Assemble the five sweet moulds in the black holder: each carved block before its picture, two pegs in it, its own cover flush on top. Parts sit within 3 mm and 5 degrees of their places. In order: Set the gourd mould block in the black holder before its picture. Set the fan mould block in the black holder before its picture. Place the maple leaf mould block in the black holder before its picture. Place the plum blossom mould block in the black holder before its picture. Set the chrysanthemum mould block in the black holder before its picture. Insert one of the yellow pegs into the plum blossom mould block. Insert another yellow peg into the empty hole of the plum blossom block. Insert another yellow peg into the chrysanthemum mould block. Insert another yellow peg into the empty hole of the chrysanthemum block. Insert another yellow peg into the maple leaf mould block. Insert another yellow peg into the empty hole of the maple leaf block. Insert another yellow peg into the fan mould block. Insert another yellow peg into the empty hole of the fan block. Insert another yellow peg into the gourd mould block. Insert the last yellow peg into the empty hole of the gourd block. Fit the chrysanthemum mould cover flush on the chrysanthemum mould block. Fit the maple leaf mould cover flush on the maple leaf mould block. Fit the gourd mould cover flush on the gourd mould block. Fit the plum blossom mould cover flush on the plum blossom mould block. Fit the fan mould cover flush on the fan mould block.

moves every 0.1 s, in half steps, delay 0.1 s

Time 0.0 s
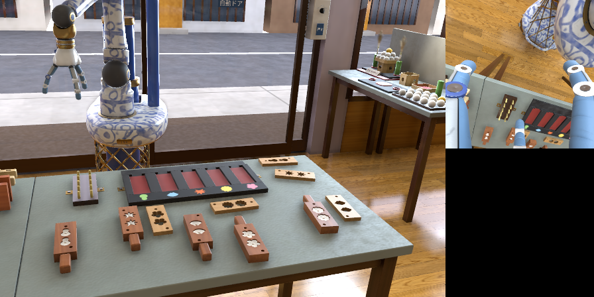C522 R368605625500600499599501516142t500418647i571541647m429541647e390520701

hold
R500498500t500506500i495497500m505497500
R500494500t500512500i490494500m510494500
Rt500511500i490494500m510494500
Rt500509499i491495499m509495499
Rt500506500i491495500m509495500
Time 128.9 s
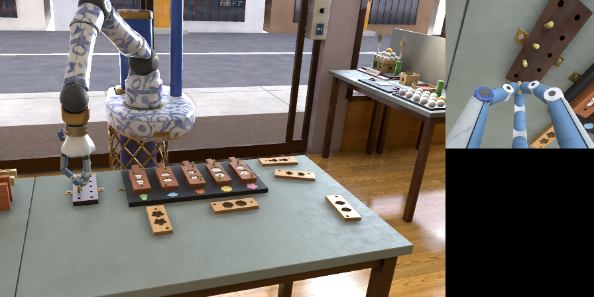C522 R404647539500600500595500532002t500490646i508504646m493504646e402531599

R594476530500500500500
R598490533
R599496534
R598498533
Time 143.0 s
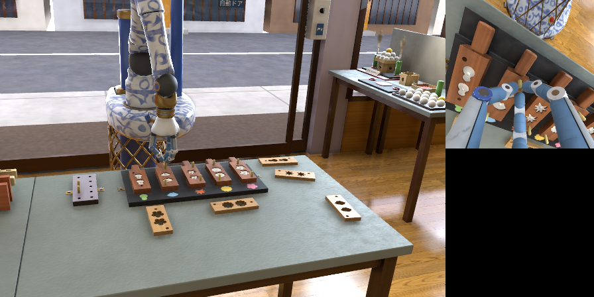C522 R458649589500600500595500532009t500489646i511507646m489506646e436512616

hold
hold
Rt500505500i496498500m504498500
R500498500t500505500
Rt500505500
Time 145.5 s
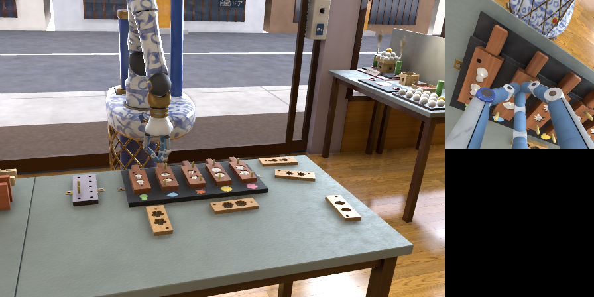C522 R454648586500600500595500533003t500492646i509505646m492505646e430512615

R411498438
R409500437
R408500435
R410500434
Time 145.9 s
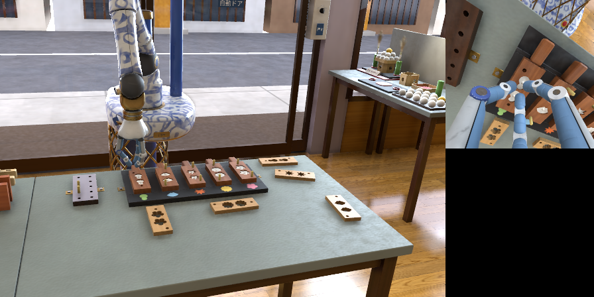C522 R433647571500600500595500533013t500485646i513507646m488507646e419515612

R410500436
R410500436
R408504435
R411512438
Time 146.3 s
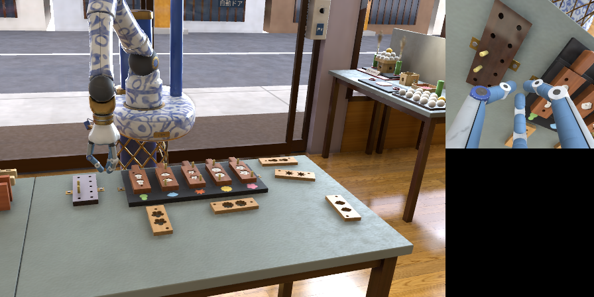C522 R414647557500600500595500533014t500485646i513507646m487508646e407520608

R432530452
R454544468
R478542484
R495532494
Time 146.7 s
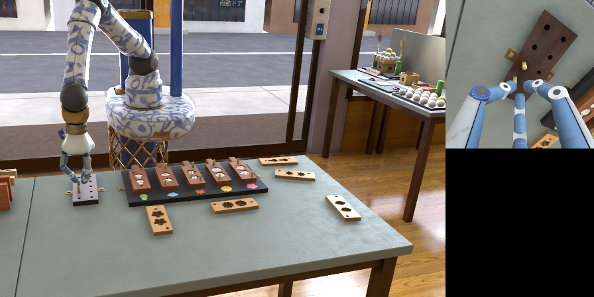C522 R399653547500600500595500532014t500485646i513507646m487508646e398529602

R502518499
R500508500
hold
R501502502
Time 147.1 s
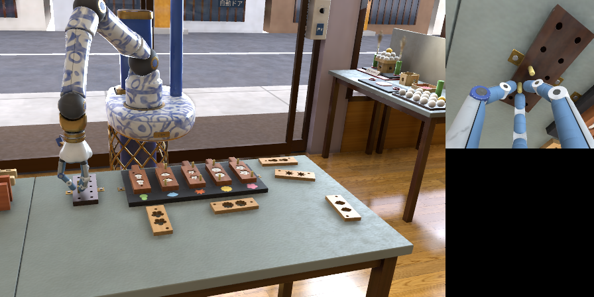C522 R398657546500600500595500533014t500485646i513507646m487508646e398533600

hold
hold
Rt500503500i498499500m501499500
Rt500505500i496498500m503498500
hold
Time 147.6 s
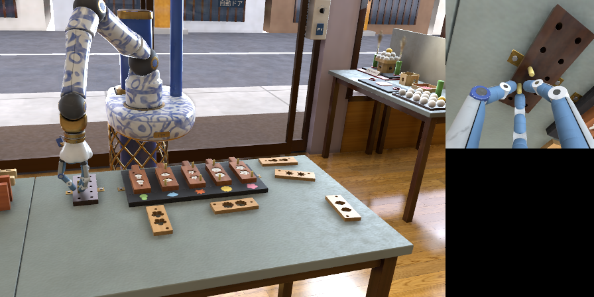C522 R398657546500600500595501532013t500486646i513507646m487507646e398533600

Rt500505500i496498500m504498500
Rt500505500i496498500m504498500
Rt500502499i497498499m503498499
Rt500507496i490494494m510494494
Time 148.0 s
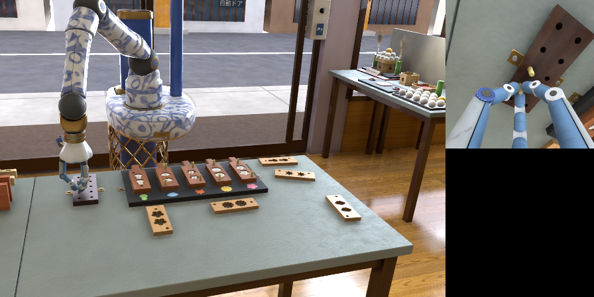C522 R398657546500600500595501532005t500491647i510506647m490506647e398533600

Rt500512492i483490488m516490488
R500498500t500514491i481490487m518490487
R500488500
R503474501i482491488
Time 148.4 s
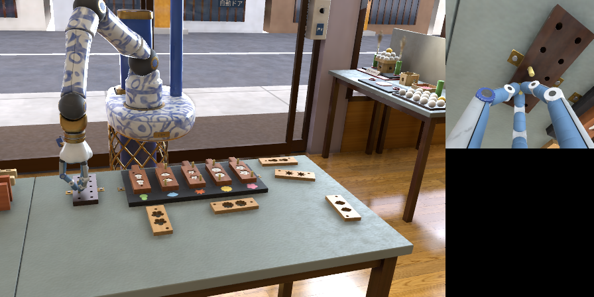C522 R398657546500600500595500532002t500492646i509504646m491505646e398532600

R511452503t500512493
R525436505
R557442511
R588460517502500499500
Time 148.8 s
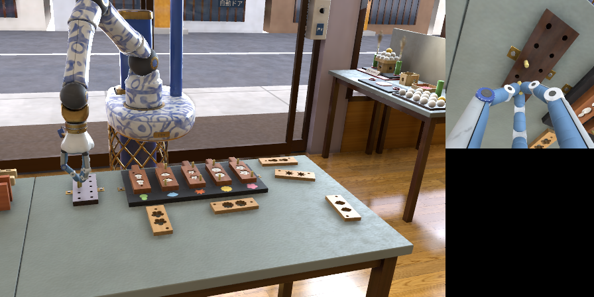C522 R401648547500600499595501532002t500492645i508504646m491505646e400527604

R604478518
R607492519
R608500521
R608504521
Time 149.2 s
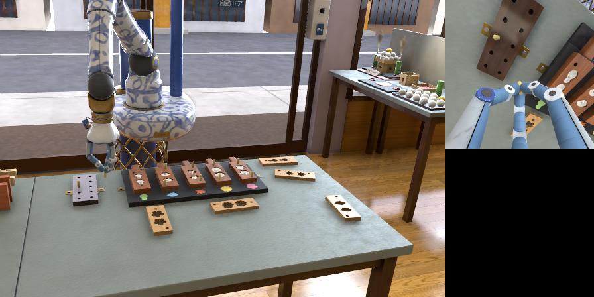C522 R421643550500600500595500532002t500492645i508504646m491505646e411521606

R600510520
R585518517
R556522512
R525522505
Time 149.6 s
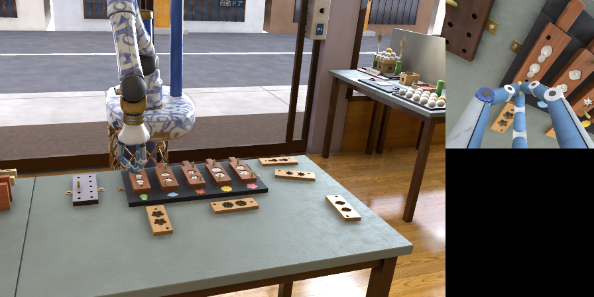C522 R442645555500600500595500532002t500492645i508504646m491505646e421520605

R505516502
R500510500
hold
hold
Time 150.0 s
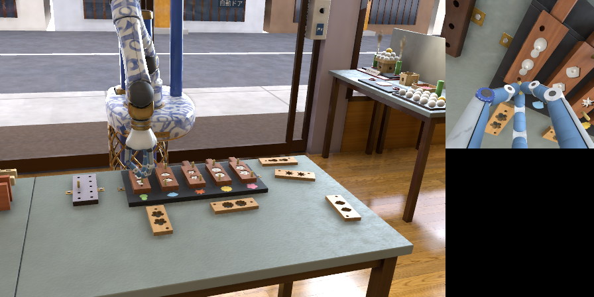C522 R445648556500600500595500532002t500492645i508504646m491505646e423522603

hold
R496506500504500495500
R492512497509500491500i482491487m518492488
R494512497507500492500
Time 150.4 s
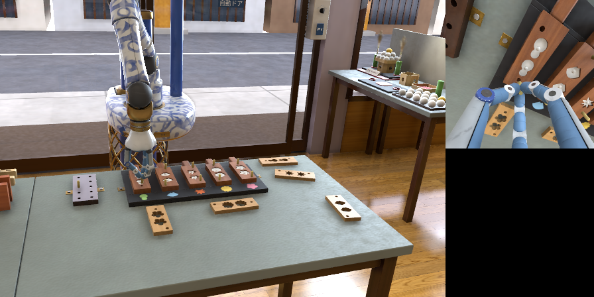C522 R445649556502600502595497532002t500492645i508504646m491505646e422523602

R499508498
R501508502
R500508500
R499508498
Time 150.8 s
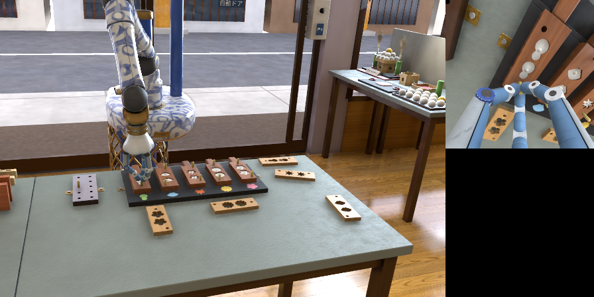C522 R444651555505600504594494532002t500493645i508504646m492505646e419525600

R500510500
R500510500
hold
hold
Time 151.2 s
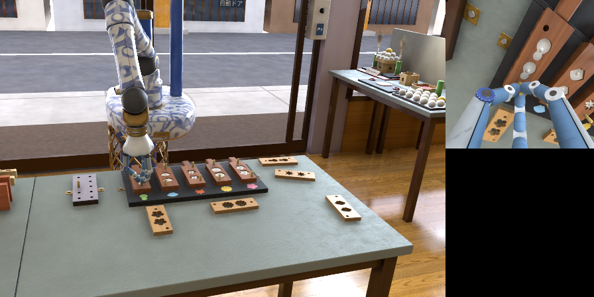C522 R444652555505600504594494532002t500493645i508504645m491505645e419526599

Rt500509495i486494492m513494492
R501502502t500503499i495498498m505498498
Rt500499500i501500500m499500500
R500502500t500499500i501500500m499500500
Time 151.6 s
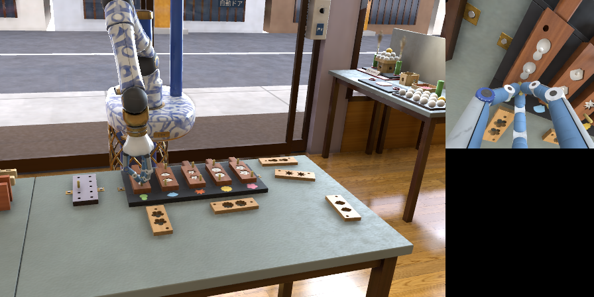C522 R444652555505600504594494532003t500492646i509505646m491506646e419526599

Rt500498500i501501500m499501500
R500500500i501501500
R501492502496500505500i501501499m499501499
R501482502491500509500
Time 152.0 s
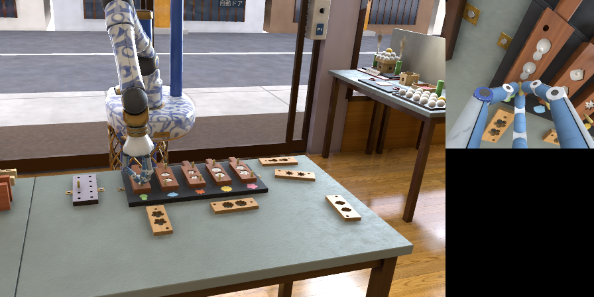C522 R444652555505600504594494532007t500490646i511506646m489506646e419526599

R502476504493500508500
R502478504t500499499i499500500
Rt500497500i500500501m500500501
R500496500i501501501
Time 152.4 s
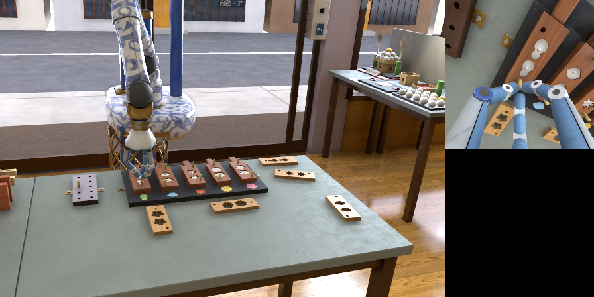C522 R444648556500600500595500532008t500489645i511506645m488507645e423522603

Rt500497501m499500501
Ri501501501
Rt500501501i499499501m501499501
Rt500504501i497498501m503498501
R500498500i496498500m504498500
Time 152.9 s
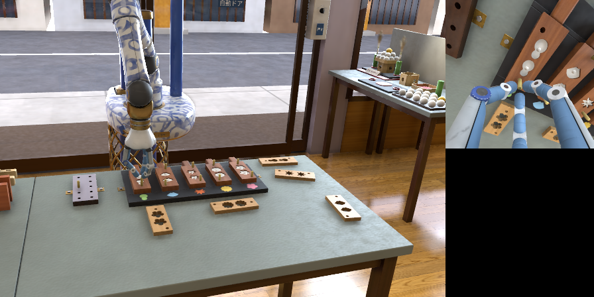C522 R444648556500600500595500532011t500487647i512507647m488507647e423522603

Rt500505500i495497500m505497500
R500500500t500506500i495497500m505497500
Ri495497500m505498500
R500504500t500503498i496498498m504498498
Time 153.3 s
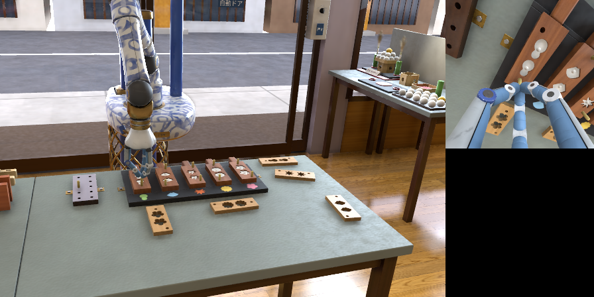C522 R444648556500600500595500532001t500492648i507504648m492504648e423522603

R500512500t500506497i493496496m507496496
R500518500
R498524501
R498528501t500508497i490495495m509495496
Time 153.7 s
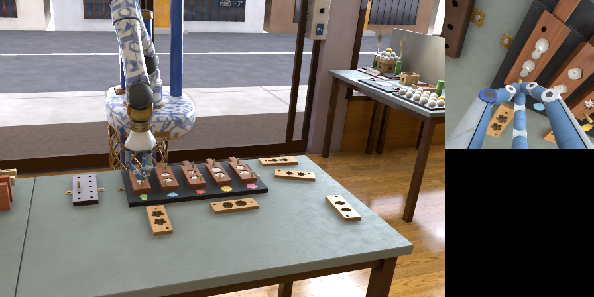C522 R445650555500600500595500532000t500494647i506503647m494504646e423523602

R498532501
R501532502
R499530503
hold
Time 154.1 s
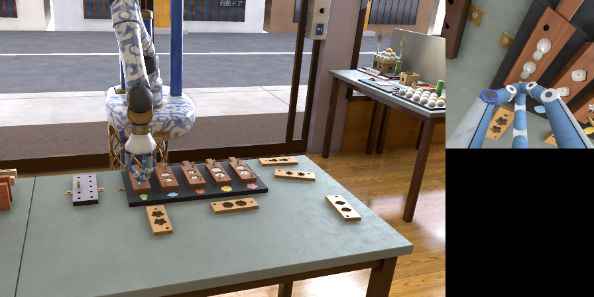C522 R445652555500600499595500532000t500494647i506502647m495503646e424524600

hold
R499516503t500504498i495498498m504497498
R499502503t500501500i499500500m501500500
R496490502t500499500i501500500m499500500
R488480502t500498500i501501500m499501500
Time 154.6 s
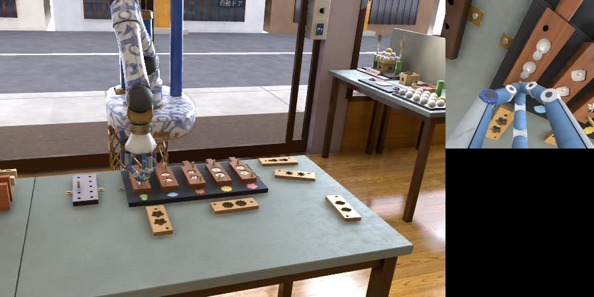C522 R445651555500600500595500532000t500494647i506503647m495504646e423524601

R459478499t500495499i503502499m495502500
R428480499t500493499i505504499m493504500
R405488500m494503500
R394494499
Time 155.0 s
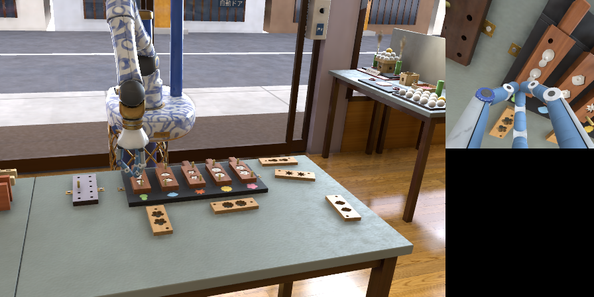C522 R436648555500600500595500532006t500489647i509504647m491506646e418521604

R389498499
R392502500i501501500
R392506500
R398514499
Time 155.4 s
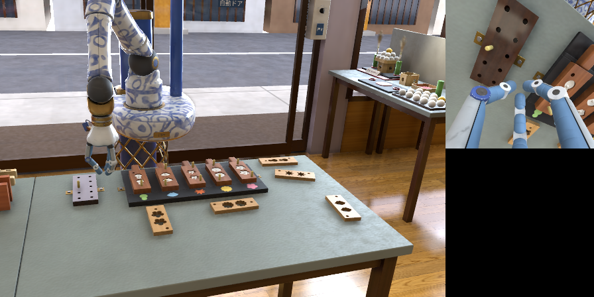C522 R414647555500600500595500532013t500485647i513507647m488508646e406521607

R419530499
R448544500
R475544499
R491532500
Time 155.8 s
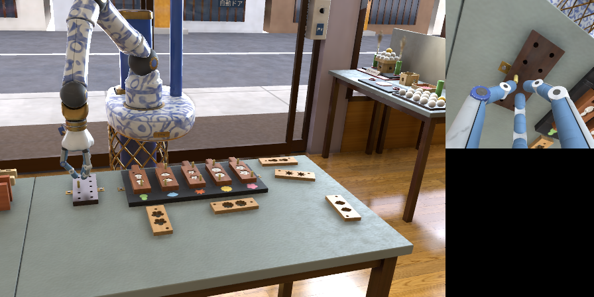C522 R397651555501600500595499532014t500485647i513507647m487508646e396526606

R500518500
hold
R500502500
hold
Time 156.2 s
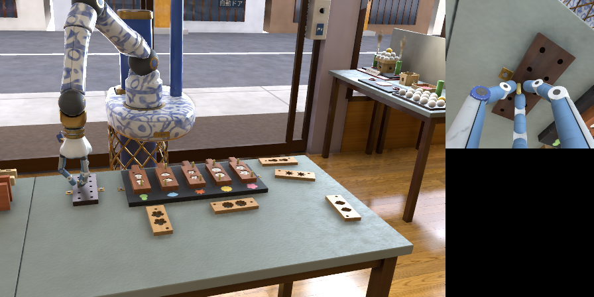C522 R395657555500600500595500532014t500485647i513507647m487508646e396529604

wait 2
Rt500506500i496498500m504498500
hold
Rt500506500i496498500m504497500
Rt500506500i495497500m504497500
